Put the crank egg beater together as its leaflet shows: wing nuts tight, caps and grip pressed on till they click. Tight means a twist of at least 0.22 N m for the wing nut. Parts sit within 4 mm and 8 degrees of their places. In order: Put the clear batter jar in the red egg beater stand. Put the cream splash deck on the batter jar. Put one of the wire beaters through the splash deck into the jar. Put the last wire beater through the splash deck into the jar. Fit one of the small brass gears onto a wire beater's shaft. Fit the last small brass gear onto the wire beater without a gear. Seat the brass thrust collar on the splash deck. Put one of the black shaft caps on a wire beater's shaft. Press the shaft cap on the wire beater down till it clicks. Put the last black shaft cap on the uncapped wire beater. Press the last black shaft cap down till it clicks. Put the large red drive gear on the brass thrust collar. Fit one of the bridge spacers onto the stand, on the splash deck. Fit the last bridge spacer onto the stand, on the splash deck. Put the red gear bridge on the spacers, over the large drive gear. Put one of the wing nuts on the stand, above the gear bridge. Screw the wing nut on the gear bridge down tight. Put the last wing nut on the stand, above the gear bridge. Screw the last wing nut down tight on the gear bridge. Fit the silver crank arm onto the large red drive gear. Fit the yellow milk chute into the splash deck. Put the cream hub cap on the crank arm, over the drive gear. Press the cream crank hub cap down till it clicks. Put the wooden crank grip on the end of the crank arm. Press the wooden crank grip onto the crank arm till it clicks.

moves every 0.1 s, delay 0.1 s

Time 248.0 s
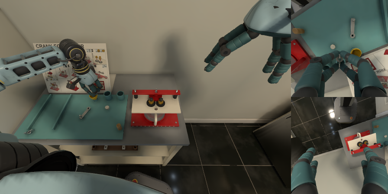C551 R555540305500600500405500530111t519434631i519566631m481566631r481434631e594497240 L438607346501600501412500547000t519508630i519493631m481493631r481507631e386549286

L574457492500524499500e535476540
L574458492500524499500
L574458493500523499500
L573459493500523499500
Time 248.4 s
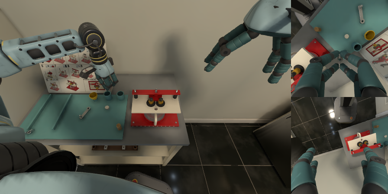C551 R555540305500600500405500530111t519434631i519566631m481566631r481434631e594497240 L460594344501600501427500568000t519508630i519493631m481493631r481507631e395542298

L568462493499521499500
L561468493499519499500
L548479494500515499500
L534489495500511499500
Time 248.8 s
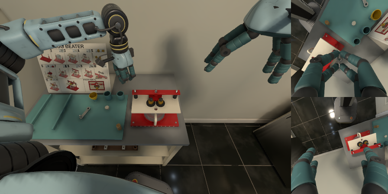C552 R554540305500600500405500530111t519434631i519566631m481566631r481434631e593497240 L480583342501600500444501583000t519508630i519493631m481493631r481507631e409535308

L520495496500507499500
hold
hold
hold
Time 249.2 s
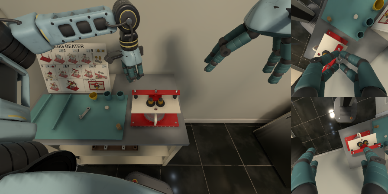C552 R554540305500600500405500530111t519434631i519566631m481566631r481434631e593497240 L487581342501600499450501587000t519508630i519493631m481493631r481507631e416533312

hold
L501508499
L501517499500500501500e503502502
L502525499499500502500
L502528499499500502500
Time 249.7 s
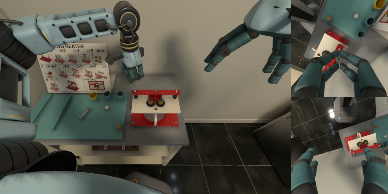C551 R555540305500600500405500530111t519434631i519566631m481566631r481434631e594497240 L487583342501600499450501587000t519508630i519493631m481493631r481507631e416533312

L502528498499500502500
L501527498499500502500
L501522498
L500516499
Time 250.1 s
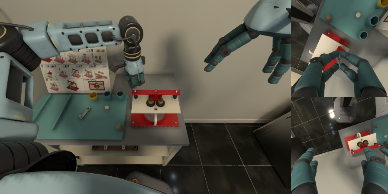C552 R555540305500600500405500530111t519434631i519566631m481566631r481434631e593497240 L488591342499600498450501587000t519508630i519493631m481493631r481507631e418535313

L500511499
L500508499
L500507499
L501506499
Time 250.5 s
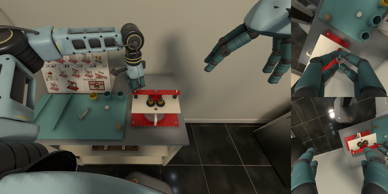C551 R555540305500600500405500530111t519434631i519566631m481566631r481434631e594497240 L488596342498600498450501587000t519508630i519493631m481493631r481507631e418537314

hold
hold
hold
L502500499500525500500
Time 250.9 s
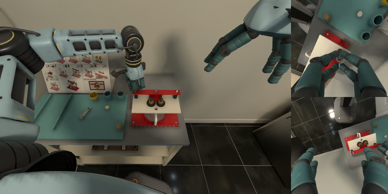C551 R555540305500600500405500530111t519434631i519566631m481566631r481434631e594497240 L488597342498600498450501587000t519508630i519493631m481493631r481507630e418537314

L501500498500549500500t500491496i499515492m499515492r499485493
L501500497501569500500
L500500497501578500500e499502500
L500500497501582500500
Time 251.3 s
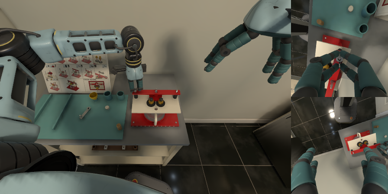C551 R555540305500600500405500530111t519434631i519566631m481566631r481434631e594497240 L488597342498600498477501597000t519508630i519493631m481493630r481508631e418538314

L499500497501583501500
L499501497501583500500
L498501498502583500500
L497500498502583500500e495504498
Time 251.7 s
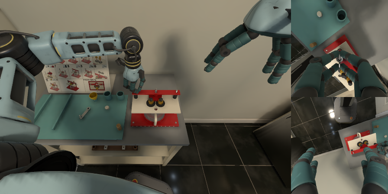C552 R555541305500600500405500530111t519434631i519566631m481566631r481434631e594497240 L487598341498600501568500574000t519508630i519493631m481493630r481508631e417539313

L497500499502583500500
L497500499501583500500i499515492m499514493r499485492
L497501500501583500500i499515493m499514493r499484492e495503498
L497501501501583500500i499515493m499514493r499484492
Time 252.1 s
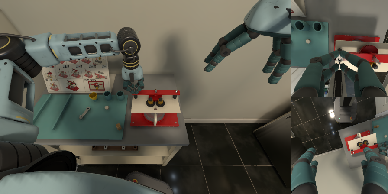C552 R554541305500600500405500530111t519434631i519566631m481566631r481434631e593497240 L487597341501600503600499505000t519508630i519493631m481493630r481508631e414541313

L497500502502583500500i499515492m499514493r499484492
L498500502502583499500i499515492m499514493r499484492
L498501503502583499500i499515492m499514493r499484492
L498501503501582499500i499515492m499514493r499484492e501504501
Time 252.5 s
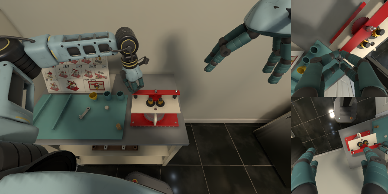C551 R554540305500600500405500530111t519434631i519566631m481566631r481434631e593497240 L486597342503600502558500418000t519508631i519493631m481493630r481508631e413542313

L499500503501578499500i499515492m499513493r499484492
L499500503501558499500i499515493m499513494r499484493
Li499515493m499513494r499484493
Li499515493m499513494r499484493
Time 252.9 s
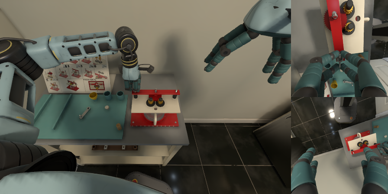C551 R555540305500600500405500530111t519434631i519566631m481566631r481434631e593497240 L487598342504600499487500401000t519508631i519493631m481494630r481508631e413543313

Li499515493m499513494r499484492
Li499514492m499513494r499484492
Li499514492m499513494r499484492
L499500502500500500500t500492497i499511495m499510496r499488495
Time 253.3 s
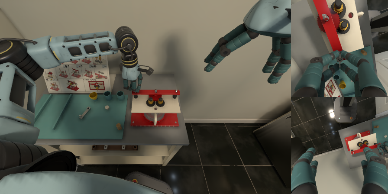C551 R555540305500600500405500530111t519434631i519566631m481566631r481434631e593497240 L487598342505600499467501406000t519508631i519493631m481494630r481508631e413543313

Lt500497499i500504499m500503499r500496499
L499498501t500501500i500499500m500499500r500501500
L498491501t500503500i500497500m500497500r500503500
L498485501500496500500t500504500i500495500m500495500r500504500
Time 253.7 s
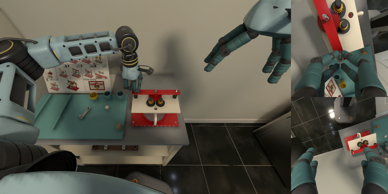C551 R555541305500600500405500530111t519434631i519566631m481566631r481434631e593497240 L487597342504600499466500406002t519510631i519492631m481493630r481511631e414543313

L499484500500476500500t500503499
L500489499500454500500i500497500e500493499
L501494498500436500500i500497500m500498500e501491499
L501498498499428501500m500498501
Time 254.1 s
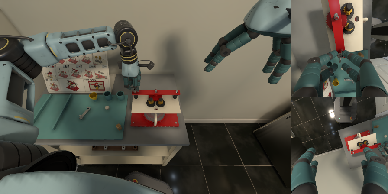C552 R555540305500600500405500530111t519434631i519566631m481566631r481434631e594497240 L487593342504600500494500400009t519514631i519488631m481489630r481514631e414542312

L501499498499425501500i500498500m500498501
L500499498499424501500
L500499498499423501500t500500501m500498500
L500499498499422500500
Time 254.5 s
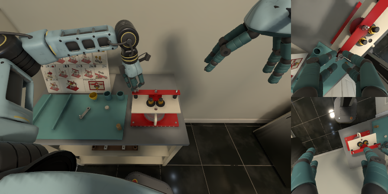C552 R555540305500600500405500530111t519434631i519566631m481566631r481434631e593497240 L487593342503600502567499426011t519514631i519486631m481487631r481514631e414540312

L500499498499422500500m500499500e504494501
L501500499499423500500
L501500499499423500500
L501500499499423500500
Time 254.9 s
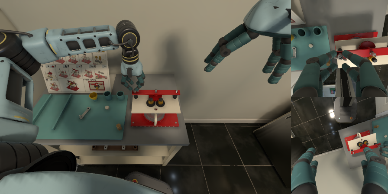C551 R554541305500600500405500530111t519434631i519566631m481566631r481434631e594497240 L487593342501600502600499500012t519514631i519486631m481486631r481514631e415539313

L500499499499423500500
L500499499499423500500e503494500
L500499498499423500500
L500499498499422500500
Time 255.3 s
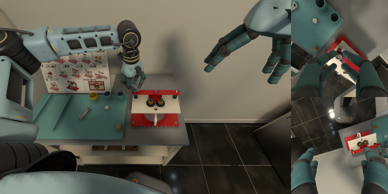C552 R555541305500600500405500530111t519434631i519566631m481566631r481434631e594497240 L487593342500600501567499574012t519514631i519486631m481486631r481514631e416538313

L500499498499422500500
L500499499499422499500
L500500499499423499500e501494499
L500500499499423499500
